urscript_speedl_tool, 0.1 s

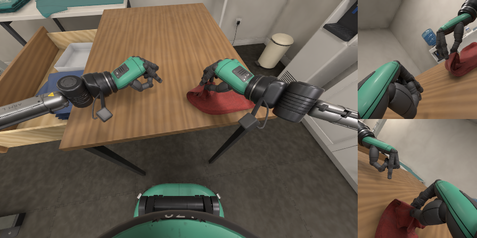R 85 284 296, -38 80 46, -51 -60 61, 0, tips 17 39 125, 22 54 127, 9 52 126, -12 47 121, -27 49 109. L -68 294 323, 58 70 41, -57 71 -41, 0, tips 21 -44 81, 17 -48 125, 6 -44 74, -10 -40 66, -22 -39 60. Base. Head 0 46. Camera 1184, 0 86 51, 100 0 0

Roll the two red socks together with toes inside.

speedl(in_tool([0.001, 0.015, -0.019, -0.31, 0.04, -0.06]), a=5) # right
rq_move(255) # right
set_thumb([0.000, 0.000, 0.000]) # right
set_index([0.000, 0.000, 0.000]) # right
set_middle([0.000, 0.000, 0.000]) # right
set_ring([0.000, 0.000, 0.000]) # right
set_little([0.000, 0.000, 0.000]) # right
speedl(in_tool([0.000, 0.000, 0.000, 0.00, 0.00, 0.00]), a=5) # left
rq_move(255) # left
set_thumb([0.000, 0.000, 0.000]) # left
set_index([0.000, 0.000, 0.000]) # left
set_middle([0.000, 0.000, 0.000]) # left
set_ring([0.000, 0.000, 0.000]) # left
set_little([0.000, 0.000, 0.000]) # left
set_base([0.000, 0.000, 0.00])
set_head([0.00, 0.00])
